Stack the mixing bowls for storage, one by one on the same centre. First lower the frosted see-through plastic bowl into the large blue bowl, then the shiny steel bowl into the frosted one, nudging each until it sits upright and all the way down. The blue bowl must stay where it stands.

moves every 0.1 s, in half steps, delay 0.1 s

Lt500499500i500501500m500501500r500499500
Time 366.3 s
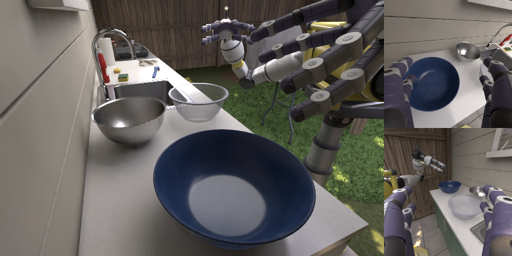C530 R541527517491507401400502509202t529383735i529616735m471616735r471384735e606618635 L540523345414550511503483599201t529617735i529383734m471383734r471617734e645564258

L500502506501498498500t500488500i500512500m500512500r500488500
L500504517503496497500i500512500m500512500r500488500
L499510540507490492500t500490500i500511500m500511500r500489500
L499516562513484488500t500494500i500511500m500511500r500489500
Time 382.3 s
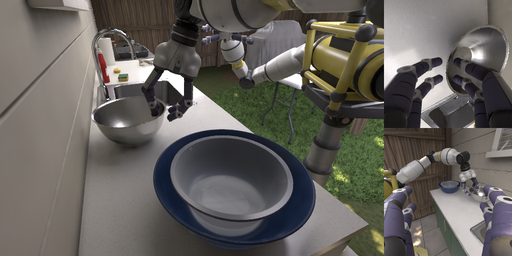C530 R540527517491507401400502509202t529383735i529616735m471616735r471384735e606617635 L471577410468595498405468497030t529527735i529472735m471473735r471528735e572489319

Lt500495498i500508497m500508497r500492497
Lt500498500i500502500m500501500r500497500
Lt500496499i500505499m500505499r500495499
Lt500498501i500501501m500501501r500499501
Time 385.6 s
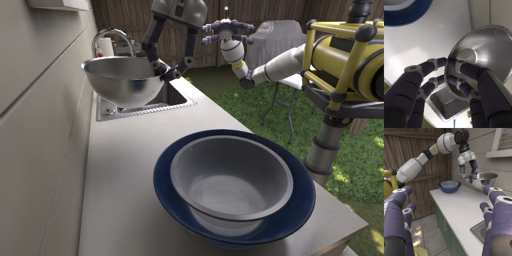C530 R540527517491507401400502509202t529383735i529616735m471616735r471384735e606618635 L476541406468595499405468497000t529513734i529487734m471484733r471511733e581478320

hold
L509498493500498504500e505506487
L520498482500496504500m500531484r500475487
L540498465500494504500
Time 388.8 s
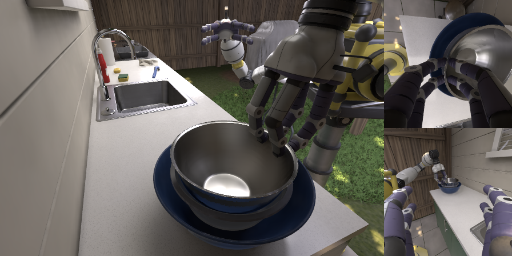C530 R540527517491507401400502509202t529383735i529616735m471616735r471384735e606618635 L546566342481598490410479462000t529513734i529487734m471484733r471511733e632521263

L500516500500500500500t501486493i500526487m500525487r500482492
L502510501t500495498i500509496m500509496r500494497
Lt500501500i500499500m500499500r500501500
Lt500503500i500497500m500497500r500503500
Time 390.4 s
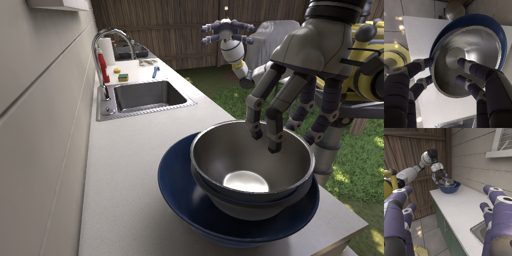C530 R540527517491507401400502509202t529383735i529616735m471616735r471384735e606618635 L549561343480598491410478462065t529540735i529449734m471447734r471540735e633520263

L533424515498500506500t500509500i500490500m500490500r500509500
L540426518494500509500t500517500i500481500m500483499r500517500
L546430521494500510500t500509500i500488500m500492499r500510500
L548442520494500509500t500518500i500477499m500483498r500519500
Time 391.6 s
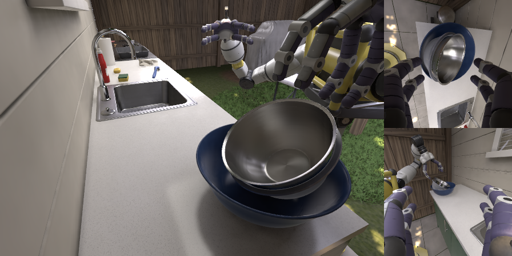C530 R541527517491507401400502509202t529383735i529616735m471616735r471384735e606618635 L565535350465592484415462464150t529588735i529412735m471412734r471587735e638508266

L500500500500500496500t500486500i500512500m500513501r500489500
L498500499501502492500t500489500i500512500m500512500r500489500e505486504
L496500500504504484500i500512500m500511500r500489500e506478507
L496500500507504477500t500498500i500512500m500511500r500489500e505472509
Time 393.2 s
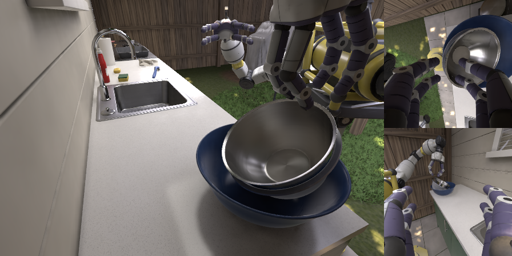C530 R541527517491507401400502509202t529383735i529616735m471616735r471384735e606618635 L565537351530595505408530477051t529541735i529464735m471465735r471535735e634481281

L502508501t500492497i500517495m500516495r500483495e504482510
L506516500t500496499i500504499m500505499r500495499e513486505
L511526500t500490498i500509497m500509497r500491497e521488502
L514534502t500501502i500493503m500492503r500508503e519498497
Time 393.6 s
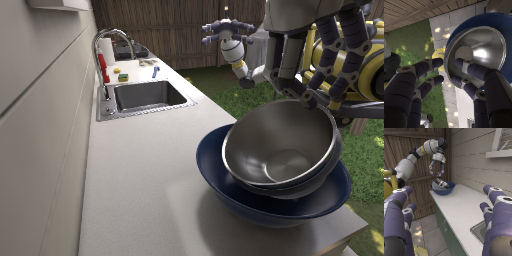C530 R540527517491507401400502509202t529383735i529616735m471616735r471384735e606617635 L565539352535593506409536478030t529531733i529475732m471476732r471523732e634476284

L514538503r500508502
L514540502t500499501i500499502m500498502r500502502
L511530500t501500500i500499500m500500501r500500501
L508520501t500494498i500508497m500509497r500491497
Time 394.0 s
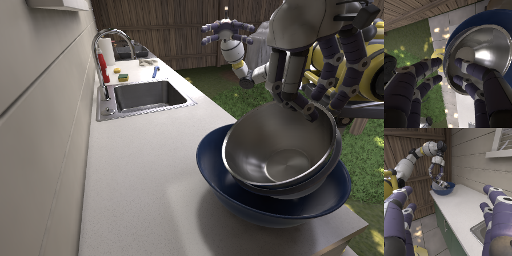C530 R541527517491507401400502509202t529383735i529616735m471616735r471384735e606618635 L568546352535594505409535478034t529530735i529470734m471470735r471530734e637477282

L504508502t500497500i500503500m500502500r500498500
Lt500494498i500509498m500509497r500491497
L500500500t500489496i500517494m500517494r500483494
Lt500499500i500501500m500502500r500498500
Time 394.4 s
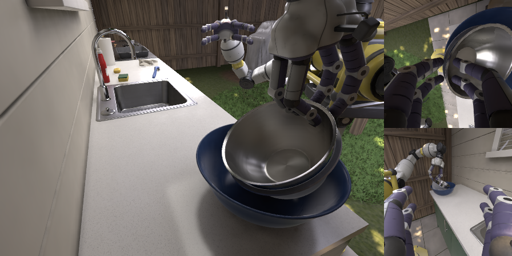C530 R541527517491507401400502509202t529383735i529616735m471616735r471384735e606618635 L569549352534594505409535478023t529525733i529476733m471476733r471523733e637479281

Lt500502503i500497504m500497504r500507504
Lt500503504i500495505m500491505r500510504
Lt500498502i500501502m500495502
Lt500495500i500505500
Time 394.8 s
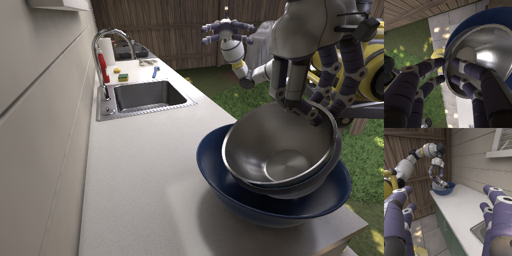C530 R541527517491507401400502509202t529383735i529616735m471616735r471384735e606618635 L569549352534594505409535478018t529523734i529479735m471479735r471523734e637479281

Lt500494500i500505500
Lt500494500i500505500
Lt500495500i500505500
Lt500494500i500505500
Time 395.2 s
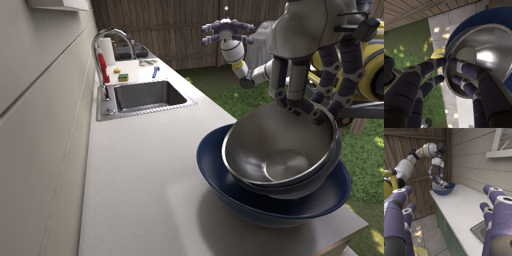C530 R541527517491507401400502509202t529383735i529616735m471616735r471384735e606618635 L569549352534594505409535478006t529516735i529485735m471477735r471525735e637479281

Lt500499500i500502500m500501500r500499500
Lt500491496i500513494m500514495r500487496
Lt500483491i500525487m500526489r500475490
Lt500477488i500533482m500531485r500469486
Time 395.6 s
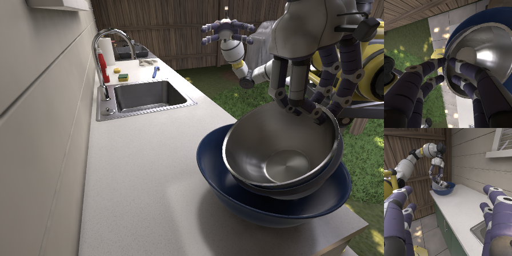C530 R541527517491507401400502509202t529383735i529616735m471616735r471384735e606618635 L569549352534594505409535478000t529513735i529487735m471480734r471522734e637479281

Lm500521490r500478489
Lr500479490
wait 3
L500498500
L500496500499500502500
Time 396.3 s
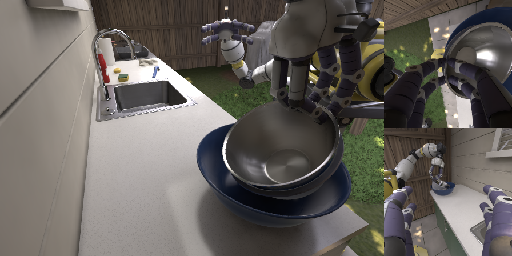C530 R541527517491507401400502509202t529383735i529616735m471616735r471384735e606618635 L569549352534594505409535478000t529511734i529489734m471489730r471514731e637479281

L503498499499500508500
L506502500497500512500
L509510499498500516500
L509516499497500518500
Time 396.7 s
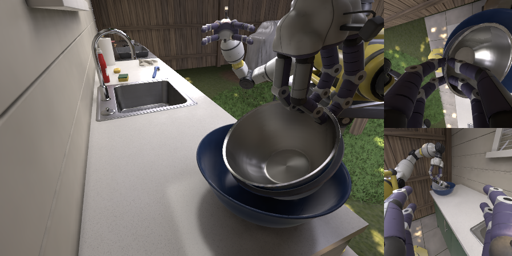C530 R541526517491507401400502509202t529383735i529616735m471616735r471384735e606618635 L570550352529596504407529477000t529511734i529489734m471489730r471514731e640480280

L508520497496500520500
L508522497496500520500
L507522499497500518500
L507520499498500516500
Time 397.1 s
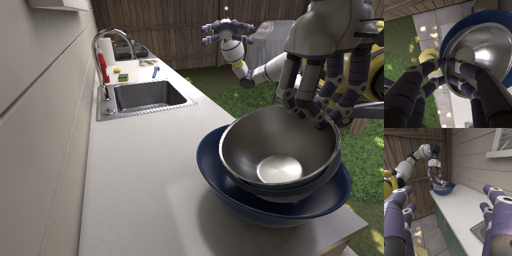C530 R541527517491507401400502509202t529383735i529616735m471616735r471384735e606618635 L571554352515599501404514477000t529511734i529489734m471489730r471514731e646485275

L504516500498500514500
L503512499498500510500
L501508498
hold
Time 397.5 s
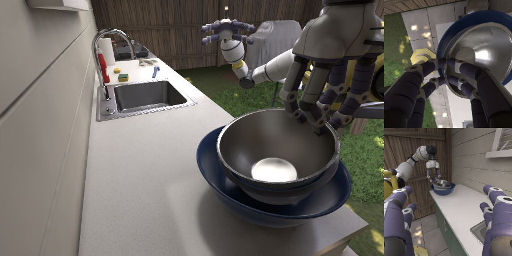C530 R541526517491507401400502509202t529383735i529616735m471616735r471384735e606618635 L572557351505600499403505476000t529511734i529489734m471489730r471514731e651491271

hold
hold
L502506501500500504500e500516494
L502510501499500508500e505524487
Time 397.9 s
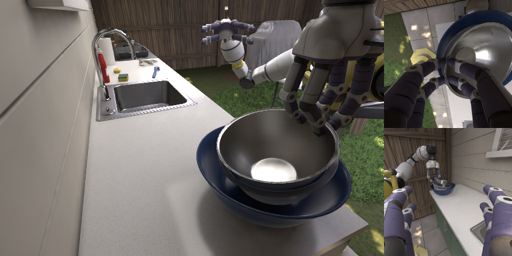C530 R541527517491507401400502509202t529383735i529616735m471616735r471384735e606618635 L572557351505600499403505476000t529511734i529489734m471489730r471514731e651492270

L504516500497500514500e510530485
L504518500496500516500
L506522502495502517500
L504524500495500517500
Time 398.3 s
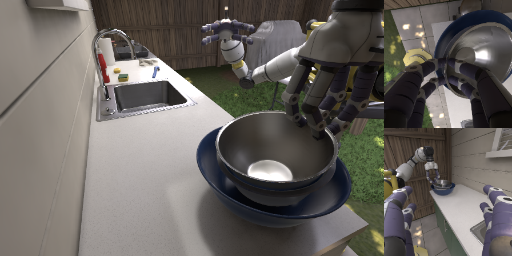C530 R541527517491507401400502509202t529383735i529616735m471616735r471384735e606618635 L572561351495600497403494476000t529511734i529489734m471489730r471514731e653498267

L503526499495500517500m500519491
L503526499495500517500
L503522499497500514500
L502518501498500510500
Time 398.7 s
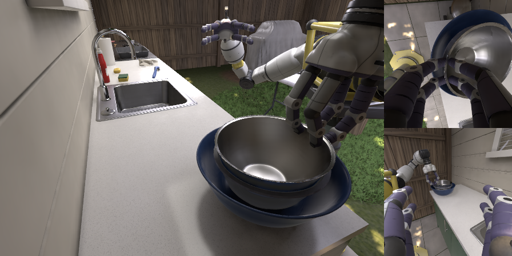C530 R541527517491507401400502509202t529383735i529616735m471616735r471384735e606618635 L572566351481598493405480477000t529511734i529489734m471489730r471514731e655507263

L500510500498500506500
hold
hold
Lt500484492i500524488m500514494r500484493
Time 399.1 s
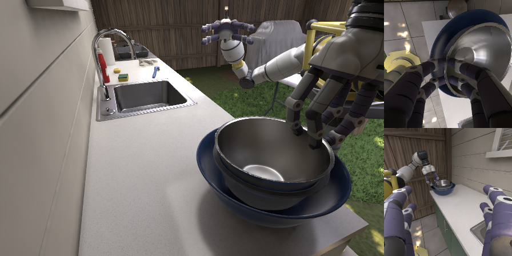C530 R541527517491507401400502509202t529383735i529616735m471616735r471384735e606618635 L572567351477597492406476477000t529511734i529489733m471489730r471514731e655511262

Lt500495498i500509497m500505498r500494498
Lt500501500i500499500m500499500r500501500
Lt500503500i500497500m500497500r500503500
Lt500504500i500495500m500495500r500505500
Lt500518500i500479500m500479503r500520502
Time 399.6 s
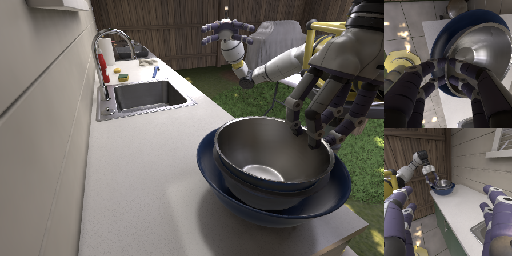C530 R541527517491507401400502509202t529383735i529616735m471616735r471384735e606618635 L572567351478597492406476477001t529514734i529487734m471487730r471516731e655511262

Lt500521500i500473501m500477504r500523503
Lt500515500i500472501m500485503r500515502
Li500490500r500502501
Li500502501r500498501
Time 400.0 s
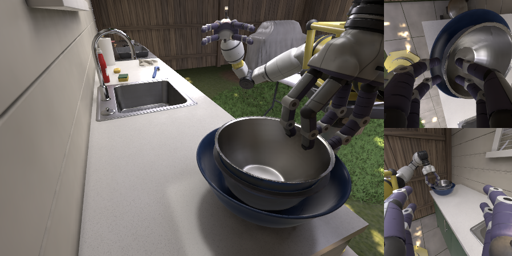C530 R541527517491507401400502509202t529383735i529616735m471616735r471384735e606618635 L572568351478597492405477477046t529534734i529462734m471466734r471537734e654512262

Li500506501
Li500505500
Lm500499500
hold
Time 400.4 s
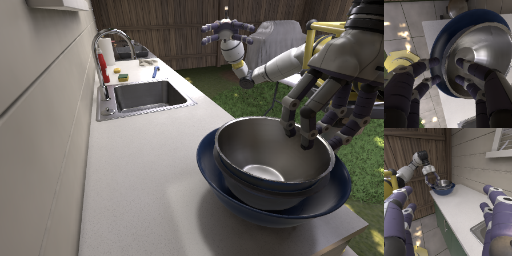C530 R541527517491507401400502509202t529383735i529616735m471616735r471384735e606618635 L572568351478597492405477477045t529535734i529464735m471466734r471535735e655512262

hold
L500498500t500513500i500488500m500487500r500513500
L499494502t500524500i500476500m500476500r500525500
L501488503t500527500i500473500m500473500r500528500
L502486505
